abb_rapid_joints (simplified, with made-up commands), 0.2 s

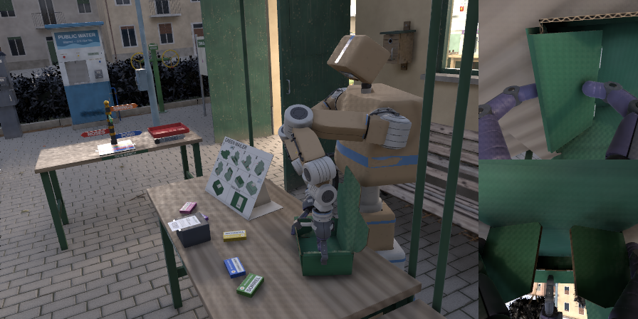R joints 66 -3 -116 93 -14 -24 -14, 243 167 61, 5 73 -68, -100 6 0, 126, tips 0 -90 135, 0 87 138. L joints 102 -15 124 126 60 -8 -110, 271 383 103, 0 -3 -100, -8 -100 3, 46, tips 0 35 131, 0 -27 131. Torso joints 503. Base. Camera 479 1376 800, 3 -94 -33, -100 0 -8
T_ROB_R: MoveAbsJ [66.2,-3.0,-115.9,92.8,-14.3,-24.5,-14.2], v10, fine, tool0;
T_ROB_R: g_MoveTo 126.1;
T_ROB_R: Set_thumb [0.0,-90.2,135.2];
T_ROB_R: Set_index [0.0,87.0,138.0];
T_ROB_L: MoveAbsJ [102.2,-14.8,123.7,126.2,60.3,-8.4,-110.4], v10, fine, tool0;
T_ROB_L: g_MoveTo 45.6;
T_ROB_L: Set_thumb [0.0,35.2,131.1];
T_ROB_L: Set_index [0.0,-27.0,131.2];
Set_torso [503.5];
Set_base [0.0,0.0,0.0];

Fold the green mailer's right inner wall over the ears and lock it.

T_ROB_R: MoveAbsJ [66.2,-3.0,-115.9,92.8,-14.3,-24.6,-14.2], v10, fine, tool0;
T_ROB_R: Set_thumb [0.0,-91.2,135.2];
T_ROB_R: Set_index [0.0,87.4,138.0];
T_ROB_L: MoveAbsJ [108.8,-19.0,121.9,132.9,63.1,-5.5,-112.6], v300, fine, tool0;
T_ROB_L: g_MoveTo 35.5;
T_ROB_L: Set_thumb [0.0,30.2,131.1];
T_ROB_L: Set_index [0.0,-19.0,128.2];
